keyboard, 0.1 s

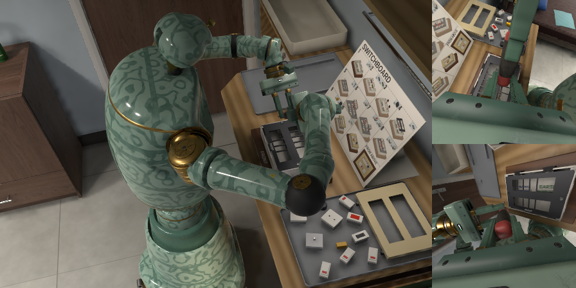R 127 989 997, -22 71 67, 21 70 -68, 28. L 113 1026 1040, 20 75 -63, -95 0 -30, 26. Base. Camera 1242, -8 74 67, 99 11 0

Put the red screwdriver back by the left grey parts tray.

R> z27 L> x26
